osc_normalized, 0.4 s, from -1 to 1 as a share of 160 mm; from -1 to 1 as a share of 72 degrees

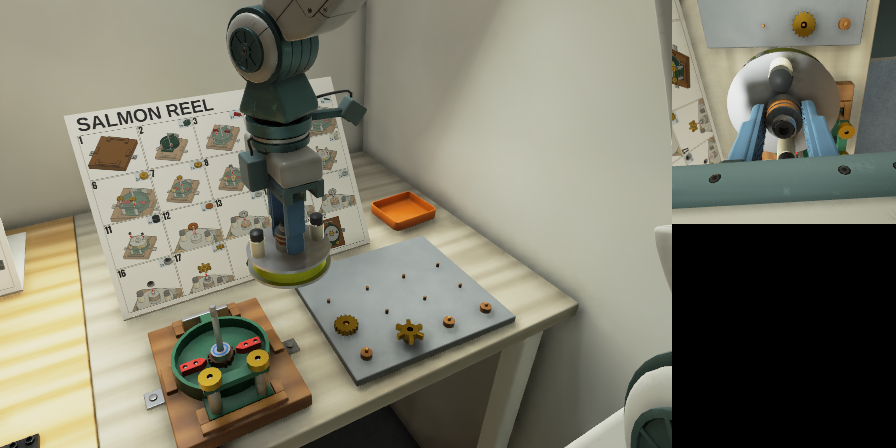R 502 74 949, -1 0 -100, -100 -1 1, 32. Base. Camera 53 256 1268, 74 -41 -53, -49 -87 -1

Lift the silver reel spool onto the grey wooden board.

[0.070, -0.480, -0.210, 0.000, 0.000, 0.000, 0.61, 0.000, 0.000, 0.000]
